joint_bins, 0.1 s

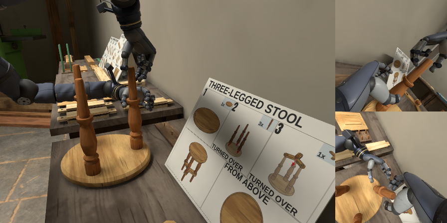R joints 106 13 -103 86 94 -72 53, 524 29 273, -35 -13 -93, 87 32 -38, 38, tips 15 20 124, 24 73 125, 6 73 125, -10 40 66, -21 39 60. L joints 29 24 -24 68 121 -66 -12, 553 80 165, -40 -91 -13, -90 41 -14, 64, tips 15 -7 125, 21 -86 126, 4 -86 125, -13 -87 121, -28 -89 109. Torso joints 697. Base. Camera 260 -635 437, 47 80 -37, 86 -51 -2

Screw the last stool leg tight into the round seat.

129 129 135 123 138 128 79 101 128 128 128 128 128 128 128 128 128 128 128 128 128 128 128 125 128 122 136 129 137 129 169 128 128 128 128 128 128 128 128 128 128 128 128 128 128 128 128 128 128 128
